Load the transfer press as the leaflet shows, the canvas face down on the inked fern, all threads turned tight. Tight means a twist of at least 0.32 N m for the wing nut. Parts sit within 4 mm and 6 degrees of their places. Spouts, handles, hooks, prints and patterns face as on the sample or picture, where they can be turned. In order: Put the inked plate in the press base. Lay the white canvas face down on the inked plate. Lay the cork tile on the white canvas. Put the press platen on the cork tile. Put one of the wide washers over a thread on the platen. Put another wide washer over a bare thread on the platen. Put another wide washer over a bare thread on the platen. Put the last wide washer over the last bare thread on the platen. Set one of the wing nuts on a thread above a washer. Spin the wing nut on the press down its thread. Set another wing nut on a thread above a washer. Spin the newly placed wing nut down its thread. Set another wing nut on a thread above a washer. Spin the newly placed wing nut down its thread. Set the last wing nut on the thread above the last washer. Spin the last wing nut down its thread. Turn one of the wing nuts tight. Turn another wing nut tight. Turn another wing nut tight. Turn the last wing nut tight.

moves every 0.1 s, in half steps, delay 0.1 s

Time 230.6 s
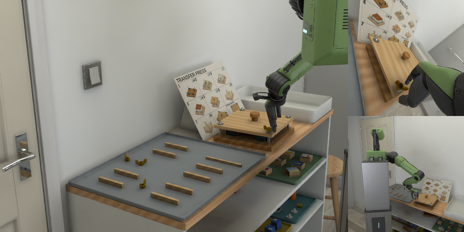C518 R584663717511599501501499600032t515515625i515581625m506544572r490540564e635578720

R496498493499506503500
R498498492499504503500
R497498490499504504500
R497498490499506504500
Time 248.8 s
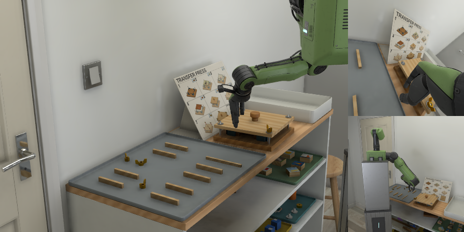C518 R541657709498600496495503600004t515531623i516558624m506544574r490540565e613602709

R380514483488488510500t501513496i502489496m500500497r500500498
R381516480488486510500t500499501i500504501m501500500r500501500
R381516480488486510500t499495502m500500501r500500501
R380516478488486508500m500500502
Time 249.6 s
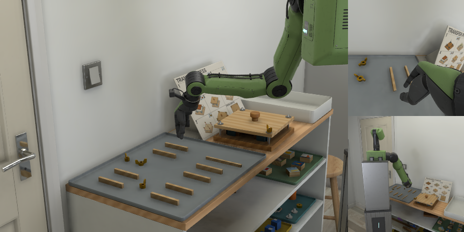C518 R490664699492597477473520594007t515531624i515563625m506544574r490540566e576613689

R411518469491486505500
R418518471492486502500
R427520474492488502500
R436520476494488502500
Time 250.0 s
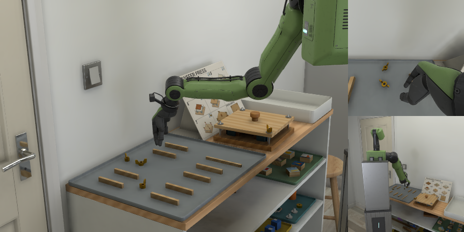C518 R472668692493595470464525590007t515531624i515563625m506544574r490540566e560610680

R452520481494492502500
R465518490497496503500
R480520498
R492518502498500501500
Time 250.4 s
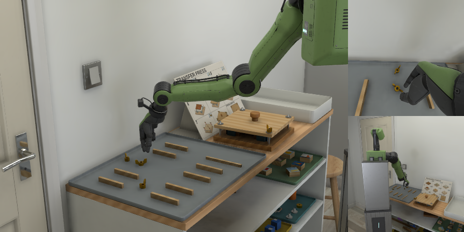C518 R464672689493594467459527587007t515531624i515563625m506544574r490540566e551606676

R499510503
hold
hold
hold
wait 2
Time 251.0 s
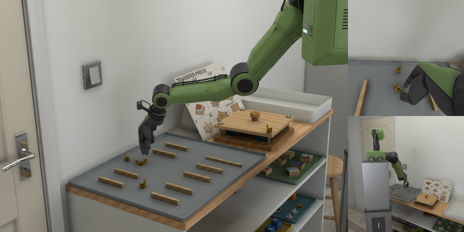C518 R464674689493594467460528587007t515531624i515563625m506544574r490540566e550606676

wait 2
R501510502
R501522502501498502500
R501524502
R498518501
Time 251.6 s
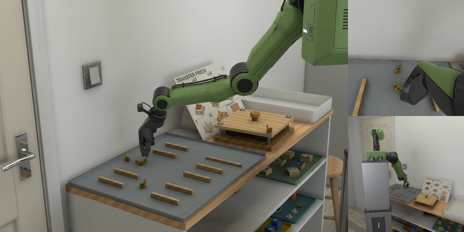C518 R464677690493594467459527587007t515531624i515563625m506544574r490540566e550606676

R498514501
R500512500500500500500
R502512499
R500510500
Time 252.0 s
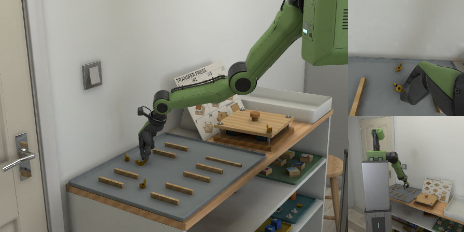C518 R464680690493594466459528587007t515531624i515563625m506544574r490540566e548605675

R500510500
R500510500500500500500
hold
hold
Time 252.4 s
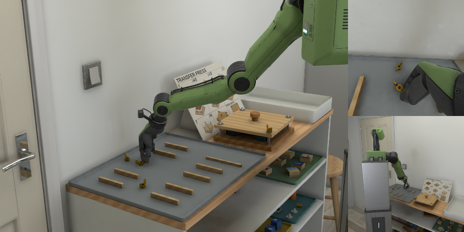C518 R464682690493594466459528587007t515531624i515563625m506544574r490540566e547604675

hold
Rt500505500i501495500
hold
Rt500505500i501495500
Rt500505500i500495500
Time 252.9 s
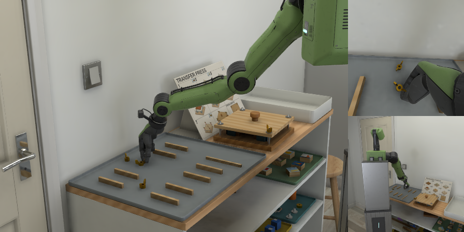C518 R464682690492594466458528586001t515535624i516558626m506544574r490540566e548604675

Rt500504500i500495500
Rt500505500i501494500
Rt500503499i500496499
Rt501506497i501494497m500500497r500500498
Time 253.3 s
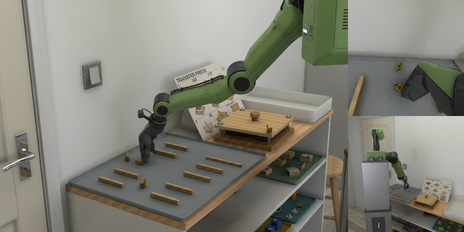C518 R464682690492594466458528587000t515538625i516555626m506544574r490540566e548604675

Rr500500497
Rt501508498i501492498m500500497r500500497
R499498498m500500497r500500497
R499494498m500500497r500500497
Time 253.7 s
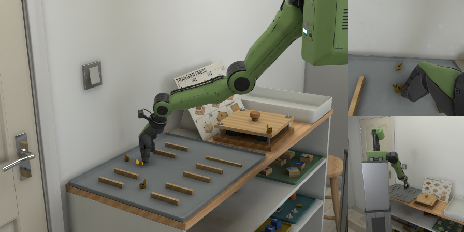C518 R464682690493594466458528587000t515539624i516554626m506544571r490540563e548604675

R499492498
R500492500m500500497r500501498
R500490500
R500486500
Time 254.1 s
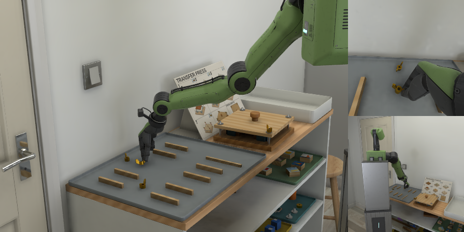C518 R464680690492594466459528587000t515539624i516554626m506544567r490541560e548605675

R500482500
R500478500502500499500
R500474500
R500468500
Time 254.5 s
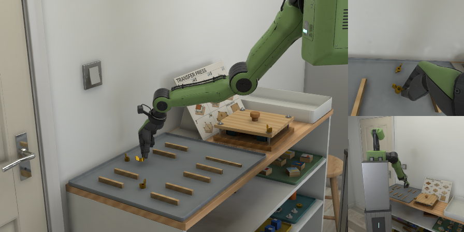C518 R464676690493594467459527587000t515539624i516554626m506544566r490541560e550606676

R500468500502502499500
R502472499
R501480497
hold
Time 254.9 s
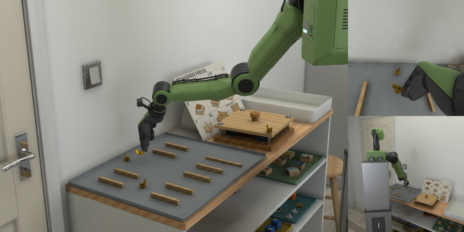C518 R464670690492594468459526588000t515539624i516554626m506544566r490541560e552606677

hold
hold
hold
hold
R499500498
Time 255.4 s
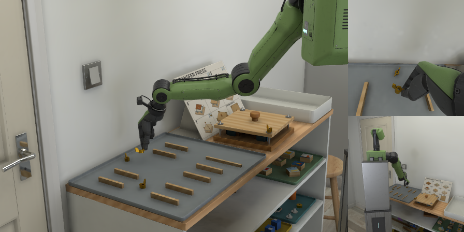C518 R464669690493594468459527587000t515539624i516554626m506544566r490541560e551606677

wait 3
R503494495501500502500
R508488493500498506500
R518486505504498511500
R530486524507498517500
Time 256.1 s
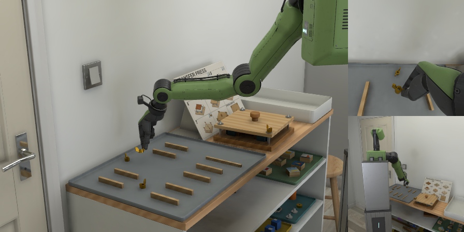C518 R465668689490594468458525587000t515539624i516554626m506544566r490541560e556609678

R546488553513494523500
R560488578520490530500
R568486590524486530500
R571484589523480528500t502507498r500501499
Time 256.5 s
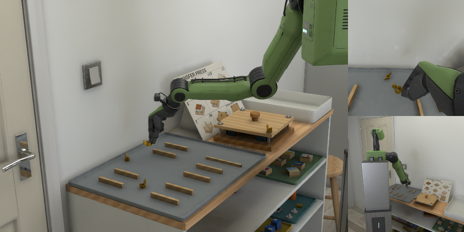C518 R474665702474594479451506587000t515539624i516554626m506544566r490541559e577612692

R572484584524476522500
R570482577522472516500
R567482567521468512500
R566484559519464507500
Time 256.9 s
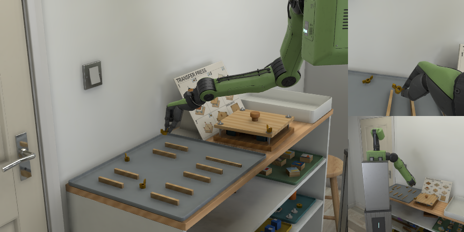C518 R489661720463592489436484575000t515539624i516554626m506544566r490542559e597602711

R565486553516464504500
R563486548512462498500
R563488541511460495500
R560490538510460491500
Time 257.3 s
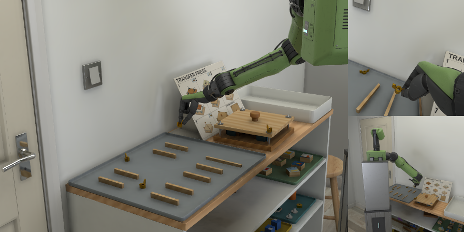C518 R503658731465593489419475553000t515539624i516554626m506544566r490542559e606584727

R559492536507460487500
R559492534504462484500
R559492534503464482500
R559494534500464481500
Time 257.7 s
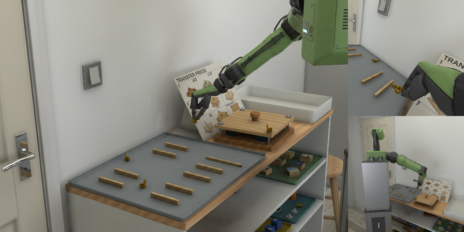C518 R516657738478596485405482526000t515539624i516554626m506544566r490542559e604565736

R561494535498468480500
R561494535498472480500
R557496537497478484500
R552498538496486489500
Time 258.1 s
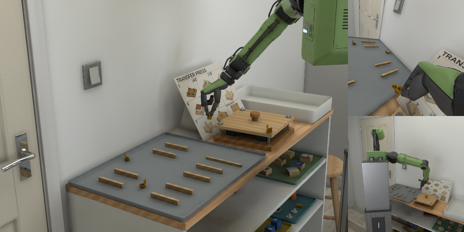C518 R529656746495598481400496504000t515539624i516554626m506544566r490542559e599554739

R542502539
R530502537499502498500
R515502522
hold
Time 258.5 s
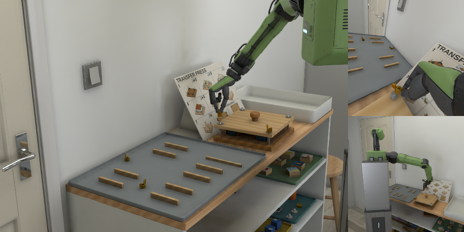C518 R537656754499598479400499501000t515539624i516554626m506544566r490542559e599555739

hold
hold
hold
R502500499
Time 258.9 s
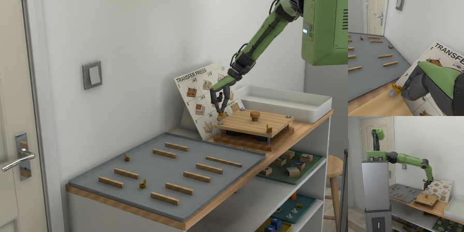C518 R537656754499598479400499501000t515539624i516554626m506544566r490542559e599555739

hold
hold
hold
R499504496501504502500
R500508492501506502500
